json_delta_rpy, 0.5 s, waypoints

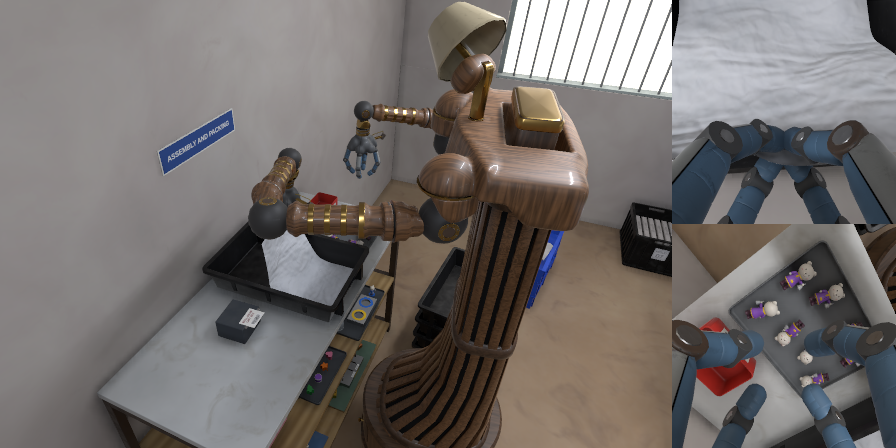R 456 -543 1067, 0 0 -100, 0 100 0, 55, tips 0 -38 179, 37 0 179, 0 37 179, -37 0 179. L 672 -57 1070, 22 0 -97, -54 83 -12, 3, tips 0 11 177, 11 1 177, -1 -12 177, -12 -1 177. Base. Camera 107 1251 2067, 21 -79 -58, -97 -25 0

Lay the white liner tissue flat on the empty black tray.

{"right": {"position": {"x": -0.1, "y": 0.2, "z": 0.1}, "rotation": {"roll": 0.1, "pitch": 0.0, "yaw": 0.0}, "thumb": {"thumb_x": 0.0, "thumb_y": -0.1, "thumb_z": 0.0}, "index": {"index_x": 0.4, "index_y": 0.0, "index_z": 0.1}, "middle": {"middle_x": 0.0, "middle_y": 0.3, "middle_z": 0.1}, "ring": {"ring_x": -0.4, "ring_y": 0.0, "ring_z": 0.1}}, "left": {"position": {"x": 87.6, "y": -12.6, "z": -98.4}, "rotation": {"roll": 0.7, "pitch": 4.1, "yaw": 3.1}, "grip": 0.00, "thumb": {"thumb_x": 0.0, "thumb_y": -5.5, "thumb_z": -3.1}, "index": {"index_x": -7.9, "index_y": -0.5, "index_z": -4.4}, "middle": {"middle_x": 0.3, "middle_y": 8.4, "middle_z": -4.7}, "ring": {"ring_x": 8.6, "ring_y": 1.0, "ring_z": -4.8}}, "base": {"forward": -0.1, "left": 0.0, "turn_left": 0.0}}
